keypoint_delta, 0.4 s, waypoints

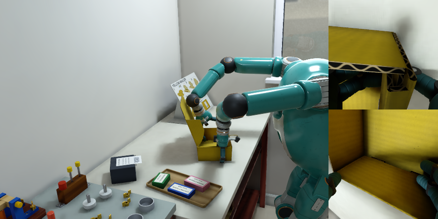R 227 637 1514, 46 87 16, -88 47 -4, 110, tips 0 -69 143, 12 60 147, -12 57 147. L 230 695 1291, -7 100 2, -7 2 -100, 3, tips 0 14 127, 12 -6 125, -12 -6 127. Base. Camera 693, -2 30 95, 100 7 0

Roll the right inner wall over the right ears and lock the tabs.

R508511507476525500482494506t500508503i500500500m500503499 L504518496499499501498500492t500486494i500509500m500510497 B500500500
